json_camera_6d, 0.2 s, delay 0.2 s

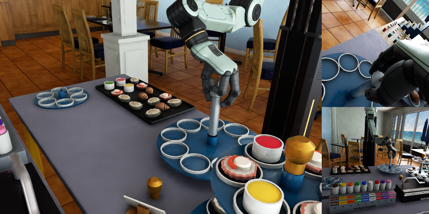R 164 -26 797, -2 91 42, 80 27 -54, 31, tips 20 31 149, 31 81 150, 8 81 150, -13 48 79. Base. Camera 517, 1 -90 -43
{"arm": {"position": [0.164, -0.026, 0.797], "rotation": [0.599, -0.324, 0.732, 0.801, 0.268, -0.536], "gripper": 0.031, "thumb": [0.020, 0.031, 0.149], "index": [0.031, 0.081, 0.150], "middle": [0.008, 0.081, 0.150], "ring": [-0.013, 0.048, 0.079]}, "base": [0.000, 0.000, 0.000]}

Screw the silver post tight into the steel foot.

{"arm": {"position": [0.165, -0.026, 0.796], "rotation": [0.132, -0.418, 0.899, 0.991, 0.066, -0.115], "gripper": 0.031, "thumb": [0.019, 0.031, 0.149], "index": [0.031, 0.082, 0.150], "middle": [0.008, 0.081, 0.149], "ring": [-0.013, 0.048, 0.079]}, "base": [0.000, 0.000, 0.000]}
